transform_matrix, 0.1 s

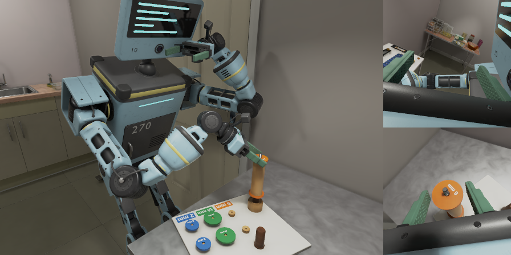R 584 92 215, 60 54 -60, 67 -74 0, 63. L 303 11 533, 15 -98 -14, -98 -17 13, 110. Base. Camera 915 -541 580, -67 65 -35, 70 71 -1
right matrix: 0.441 0.672 0.595 0.584 0.399 -0.741 0.540 0.092 0.804 0.000 -0.595 0.215; gripper: 0.063
left matrix: 0.148 -0.978 0.150 0.303 -0.119 -0.168 -0.979 0.011 0.982 0.127 -0.141 0.533; gripper: 0.110
base: 0.000 0.000 0.000

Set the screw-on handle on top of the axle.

right matrix: 0.442 0.672 0.594 0.573 0.401 -0.741 0.539 0.082 0.803 0.000 -0.596 0.208
